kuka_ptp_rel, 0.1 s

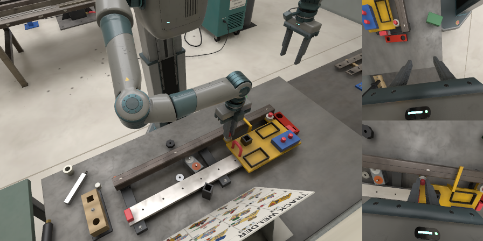R joints 63 20 -85 103 -116 91 -95, 521 -26 94, 0 0 -100, 5 100 0, 17. L joints 88 73 -93 134 86 -87 149, 423 362 258, 0 0 -100, -100 3 0, 69. Torso joints 830. Base. Camera 926 -448 835, -58 30 -76, 51 86 -5

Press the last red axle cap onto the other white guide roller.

R: PTP_REL {A1 -0.15, A2 -0.05, A3 -0.11, A4 -0.14, A5 -0.18, A6 -0.16, A7 -0.03}
R: GRIP(0.0)
